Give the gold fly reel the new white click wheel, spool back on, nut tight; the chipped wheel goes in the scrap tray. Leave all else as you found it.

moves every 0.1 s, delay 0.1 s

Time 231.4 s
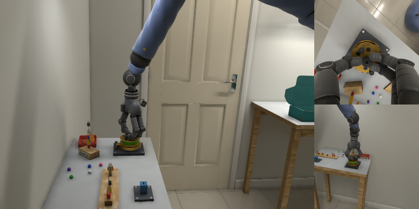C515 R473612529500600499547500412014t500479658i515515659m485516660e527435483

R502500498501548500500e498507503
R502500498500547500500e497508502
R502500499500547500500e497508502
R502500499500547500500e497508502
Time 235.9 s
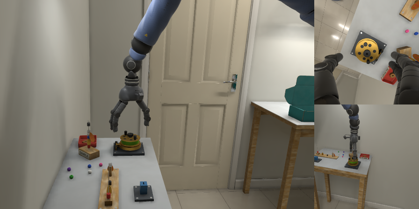C515 R473597529500600501422500438129t500423677i515575678m485575679e528432466

R502498499499461500500t500506500i500488500m500489500e488538469
R502498500499461500500t500506500i500487500m500488500
R502499501500461501500t500507500i500488500m500489500
R502499500500462501500t500508500i500488500m500489500
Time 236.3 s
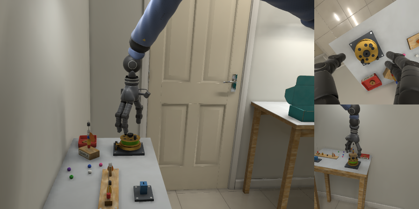C515 R473597529500600500471500404107t500431677i515560678m485562678e524444453

R501498499500462500500t500508500i500488500m500488500
R501498500500461500500t500509500i500488500m500488500
R501498499500461500500t500509500i500488500m500488500
R502499499500461500500t500510500i500488500m500488500
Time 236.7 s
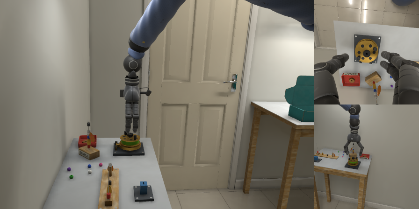C515 R473597529500600500529500404084t500440677i515546678m485548678e523452447

R501498500500461501500t500509500i500488500m500488500
R501498500500461501500t500511500i500488500m500488500
R501498500500461500500t500512500i500489500m500487500
R501499500500461500500t500512500i500495500m500494500e496520500
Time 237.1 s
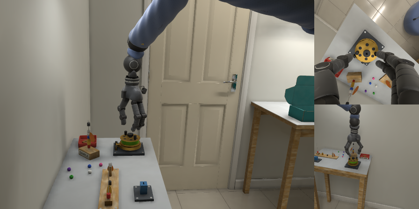C515 R473597529500600500578500437058t500452677i515532678m485534678e522460442

R502499500500461500500t500512500i500496500m500494500e497513502
R502498499500461500500t500512500
R501498500500461501500t500502499i500497499m500496499e498515499
R501498499500461501500t500510497i500491498m500490497
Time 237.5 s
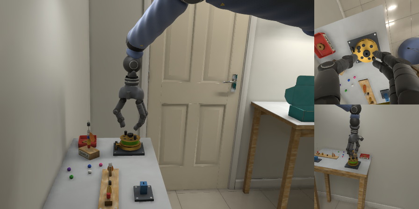C515 R473597529500600500600500492038t500467677i515527678m485527678e521465440

R501497500500461500500t500504500i500500501m500500499
R502498499500461500500t500509499i500496499m500495499
R502499500500461500500t500498501i500504501m500505501e498506506
R501499500500461500500t500499501m500504501e498501508
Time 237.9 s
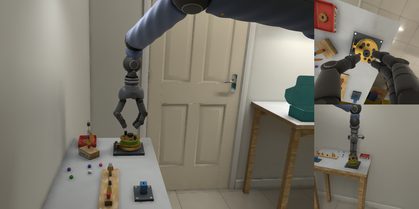C515 R473597529500600500587500549027t500473675i515523677m485523677e521470438

R501497500500463501500
R502498499500469501500m500502501e498505506
R502502499500478500500e498496511
R501508500500490500500
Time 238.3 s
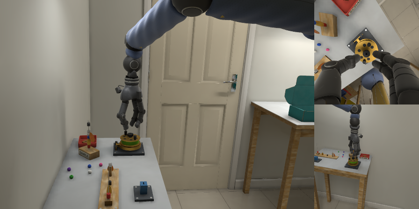C515 R473597529500600500552500585033t500471677i515526678m485527678e521469439

R501514500
R502515500500500500500
R502514499
R502512499
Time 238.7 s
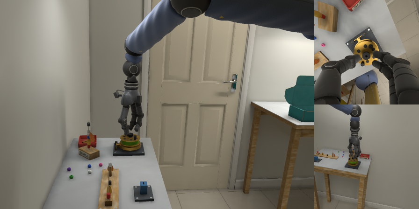C515 R473604529501600500548500588033t500471677i515526678m485527678e520474440

R501508499
R501503499
hold
hold
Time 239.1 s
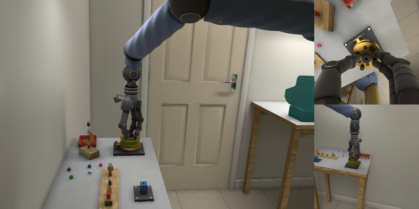C515 R473607529501600500548500588033t500471677i515526678m485527678e520476440

Rt500502500i500498500m500497500
R502498500500501500500t500510500i500490500m500490500
R502498500500502500500t500507498i500495499m500494499
R501498499500502500500t500502500i500498500m500497500
R501498500500504500500t500503499i500499500m500498499
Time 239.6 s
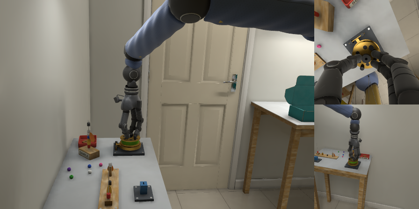C515 R473607529501600499549500587021t500476676i515520678m485520678e520475440

R502498500500507500500t500515495i500490497m500489497e499497506
R502498500500514500500t500526489i500480493m500480493
R502498500500522500500t500532484i500477490m500477490
R502498501501534500500t500528487i500483493m500483493
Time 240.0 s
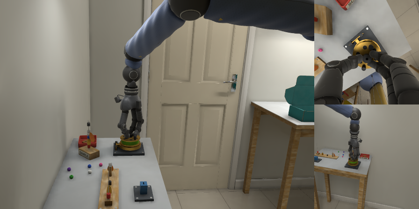C515 R473608528501600499563500578013t500479676i515515676m485515676e520472442

R502498501501546500500t500526488e499482515
R503497501500551500500t500525489i500485494
R503498501500552500500t500524489i500486494m500484493
R503498500500552500500t500523490i500487495m500485494
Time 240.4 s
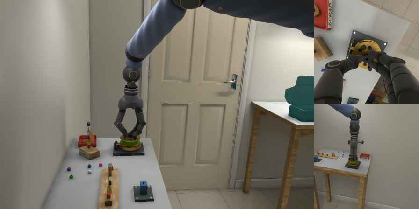C515 R472608529500600499598500522013t500480676i515514676m485515677e520463447

R503497500500553500500e501478523
R503498500500552500500t500521491i500488496m500486495
R503498500500552499500
R503498499500552499500e502480526
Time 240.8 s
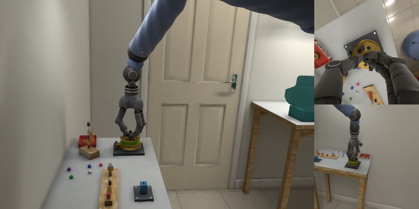C515 R472608529499600499585500447013t500480676i515515676m485515677e522452455

R503498499500552500500i500488495m500486494
R503498499500552500500t500519492i500490496m500488495
R503498498500552499500
R503498498500552499500
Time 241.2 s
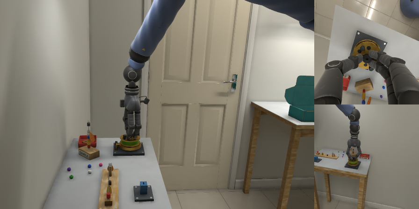C515 R473608529500600500523500403013t500480676i515515677m485516677e524442465

R503498498501552500500i500489496m500487495e505485532
R502498498501552500500
R502498498500552500500
R502498498500550500500
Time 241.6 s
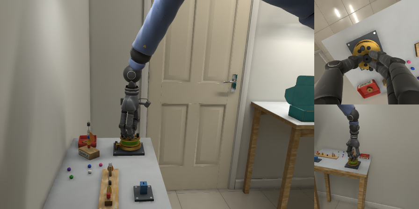C515 R473608529500600500448500415013t500480676i515515677m485516677e527434478

R501498498500547500500e504496526
R501498498500542500500e501502516
R501498498500535500500e498506507
R501498498500521500500
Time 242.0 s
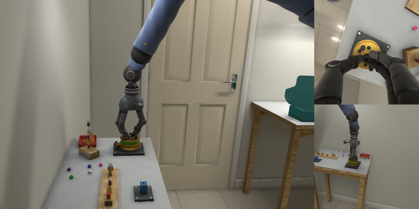C515 R473608529500600500408500460013t500480676i515515677m485516677e529431484

hold
R501498499500501500500
hold
hold
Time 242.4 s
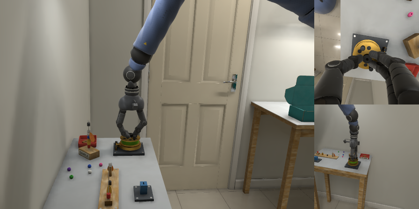C515 R473608529500600500402500478013t500480676i515515677m485516677e529431485

R501498499500499500500t500511496i500493497m500492497
R501498499500497500500t500502500i500499500m500499500
R501498499500494500500t500499500i500501500m500501500
R501498499500491500500t500498500i500502500m500503500
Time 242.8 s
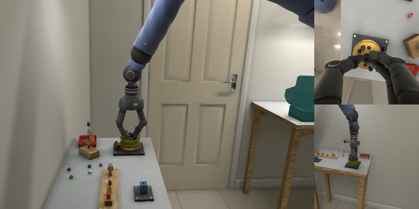C515 R473607529500600500403500475015t500479676i515516677m485516677e529431484

R501499499500484500500t500497499i500503500m500504500e493515486
R502499500500474500500t500496499i500507500m500507500e489523471
R502498500500462500500t500495500i500507501m500507501
R501498500500453500500i500506501
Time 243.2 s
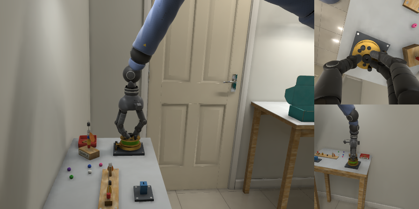C515 R473608529500600500412500453022t500476676i515519677m485520677e527435476

R501498500500448501500t500499501i500504501
R502498500500448501500
R502498500500447500500m500501500
R502499500500447500500
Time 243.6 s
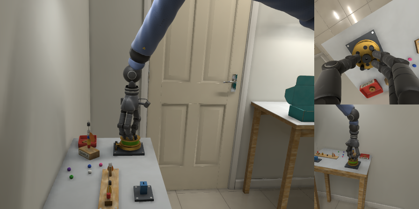C515 R473607529500600500477500403030t500473677i515525678m485525678e523445460

R501499500500448500500
R501498500500448500500
R501498500500448500500
R501499500500447501500
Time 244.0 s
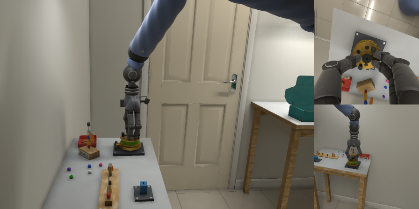C515 R473607529500600500554500416031t500473677i515526678m485526678e521457450

R502499500500447501500
R501498499500448500500
R501498500500452500500
R501499500500456500500e498519498
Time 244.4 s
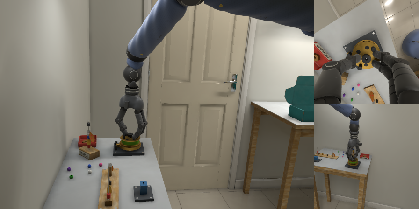C515 R473607529500600500598500479031t500473677i515526678m485526678e520468443

R501499500499456500500e498512503
R502498500499453501500
R502498500500451501500
R501498499500450500500
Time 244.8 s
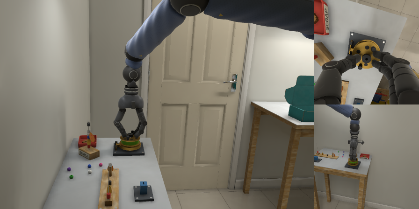C515 R473607529500600499592500538031t500473677i515526678m485526678e520472442

R500498499500450500500e499524497
R501499500500450501500
R502498500500450501500
R502498500500450500500
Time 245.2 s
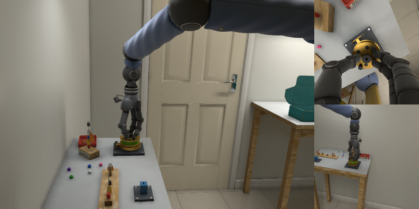C515 R473608529500600500532500595031t500473677i515526678m485526678e521485437

R501498500500450500500e500520502
R501498499500450500500
R501498499500450501500
R502499500500450501500
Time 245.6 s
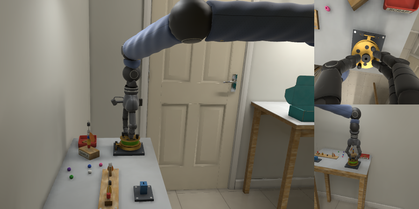C515 R473607529501600500458500591031t500473677i515526678m485526678e521493434

R501499500500451500500
R501498500500452500500e500516505
R502498500500453500500
R502498500500457500500e499502505
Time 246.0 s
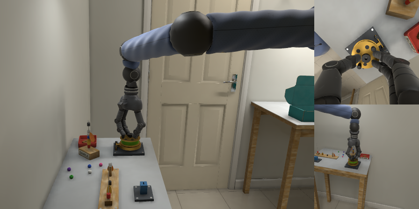C515 R473607529500600500408500539031t500473677i515526678m485526678e522500434

R502499499500463500500e497483507
R501497499500475501500e496479508
hold
R502499499500498500500
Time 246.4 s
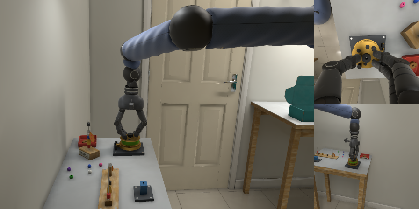C515 R473608529500600500400500493031t500473677i515526678m485526678e521494434

hold
hold
R501498500500501500500t500504500i500495500m500496500e499496506
Rt500505500i500494500m500495500e497491509
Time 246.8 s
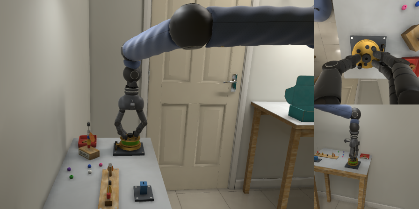C515 R473608529500600500400500492031t500473677i515526678m485526678e521493435

R502498500500502500500t500505500
R502499500500503500500t500500499i500494500m500495500
R501498499501504500500t500499500m500495500
R501498499501507500500t500507498i500496498m500496499
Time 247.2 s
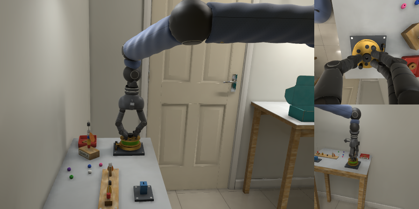C515 R473608529500600500400500496021t500476677i515519678m485520678e521491435

R501498499500514500500t500519493i500488494m500489495
R502498500500522500500t500529487i500481491m500482492
R501497500500534500500t500526488m500485493e497487510
R500497499500544500500t500524489i500482493m500488495
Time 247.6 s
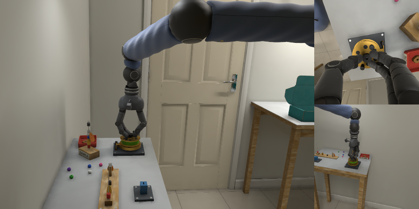C515 R473608529501600500402500522012t500480676i515516677m485513675e521487436

R500497499500549500500m500489496
R500497500500550500500t500523490i500483493m500490496e497479514
R500497500500550500500
R500497500500551500500t500522490i500484493
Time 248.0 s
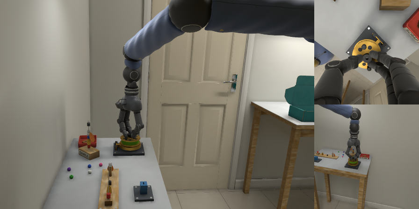C515 R473608529501600500442501581012t500480676i515516677m485513676e520477439

R500497500500552500500i500484494m500491497e499479514
R500497501501552500500t500522491
R500497501501552500500e499479519
R501497501500553500500t500521491i500485494
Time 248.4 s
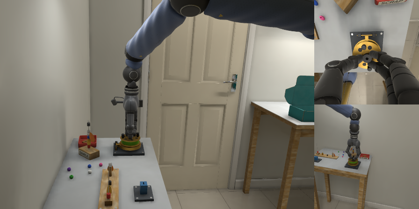C515 R473608528501600500515500599012t500480676i515516677m485513676e520467444

R501498501500554500500t500520491i500486494m500491496
R501498501501553500500t500519492i500486495m500492497e500480521
R502497501501553500500i500487495m500493497
R502498501500553500500t500518492e501480525
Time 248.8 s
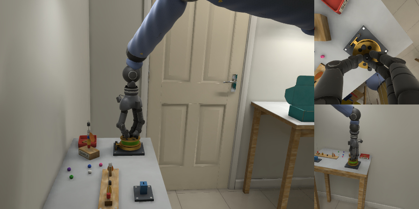C515 R473608528500600500581500558013t500480676i515516677m485514676e521456451

R502498501500553500500
R503498501500553500500e503479527
R503498501501553500500
R504498501500553499500
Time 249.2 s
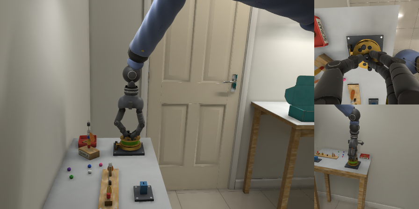C515 R472608529500600499599500483013t500480676i515516677m485514676e523446461

R504498500500553499500e504483532
R504498500500553500500e505483533
R504498500500553500500e505487532
R504498499500552499500e505489532
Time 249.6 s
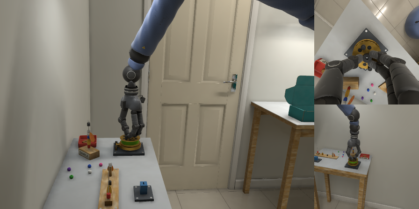C515 R472608529499600499557500418013t500480676i515516677m485514676e526437473

R504498499500551499500e505491533
R504498499500550500500t500519492m500492497e505493532
R504498498500549500500e503498522
R503498498500548499500e500503510
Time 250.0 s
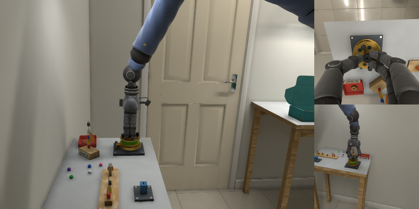C515 R472608529499600500484500401013t500480676i515516677m485514676e529431484

R503498498500548499500e498507504
R503498497500548500500e497507502
R503498497500546500500e497507502
R502498498500540500500e497507503
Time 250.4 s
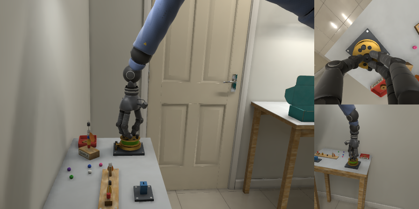C515 R473608529500600500423500436013t500480676i515516677m485514676e529431484

R502498498500532500500e498507503
R502498498500518500500
hold
hold
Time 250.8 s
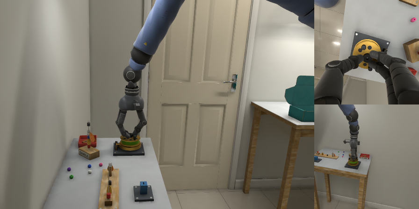C515 R473608529500600501405500469013t500481676i515517677m485515676e529431484

R501498498500499500500t500513495i500490496m500494498
R501498498500497500500t500504499i500497499m500498499
R501498498500495500500t500499500i500501500m500501500e495510495
R501498498500491500500t500498500i500502500m500502500e493514487
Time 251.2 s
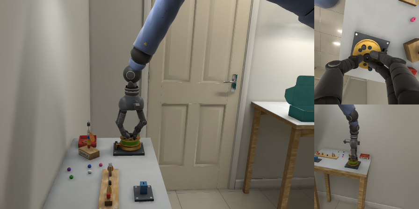C515 R473608529500600501406500466014t500480676i515518677m485515676e529431483

R501498498500483500500t500497499i500503500m500504500e490521474
R501498498500474500500t500496500i500505500m500506500e488527464
R502498498500462500500t500494500i500506500m500509501e488530467
R502499500500453500500
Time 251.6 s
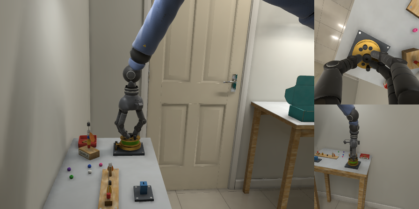C515 R473607529500600501421500439023t500475676i515522678m485520676e525439468

R502499501499449500500t500498500
R501498501499449500500m500502501
R501498500500449501500
R501498500500448501500
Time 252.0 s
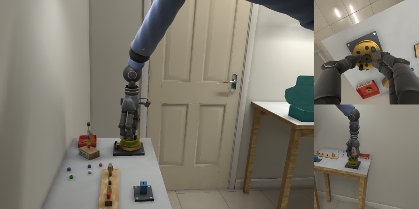C515 R473607529500600500485500401031t500472676i515525678m485526678e522449457

R501498499500448500500i500501500
R502499500500449500500
R502499500500449501500
R501498500500448501500
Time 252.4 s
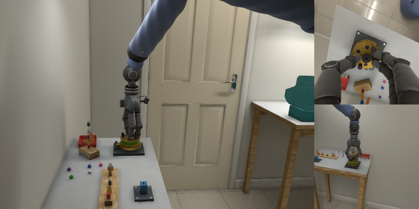C515 R473608529500600500559500420031t500472676i515526678m485526678e521460448

R501498499500448500500
R501499500500450500500
R501499499500453500500e498519498
R502498500500456501500e498513503
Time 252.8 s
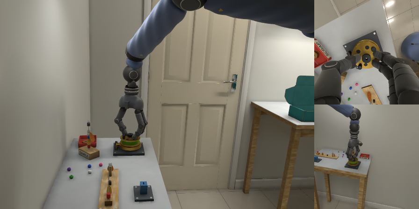C515 R473608529500600500599500484031t500472676i515526678m485526678e520470443

R502498500500456501500
R502498500500453500500
R501498499500450500500e499524497
R500498499500450500500
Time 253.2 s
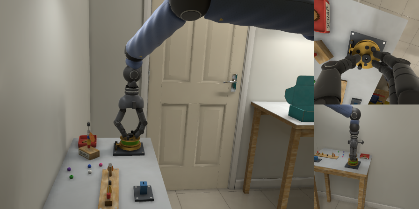C515 R473607529500600500586500551031t500472676i515526678m485526678e520477439

R501499500500450500500
R501498500500450501500
R502499500500451501500
R502498500500451500500e499520503
